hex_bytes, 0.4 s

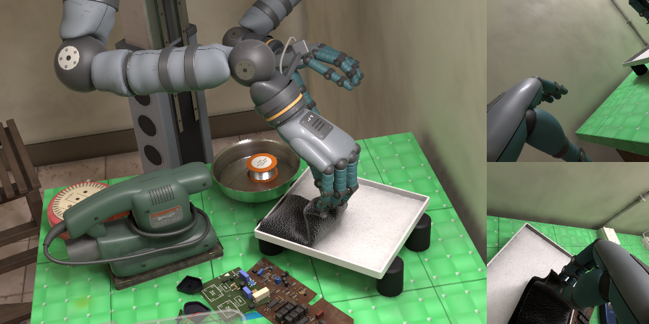R 59 719 895, 1 100 -1, 85 -2 -52, 3, tips 15 35 125, 22 53 126, 4 51 127, -13 47 122, -28 49 109. L 83 771 1227, 60 66 -46, -52 75 40, 96, tips 15 12 123, 21 -106 124, 4 -106 125, -13 -107 122, -28 -104 102. Camera 841, -6 59 81, 100 10 0

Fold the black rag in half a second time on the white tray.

7FD5E58465F080580CFFF800800800800800800800800800800800800800800800800800800800800800000800800800800800800800800800800800800800800800
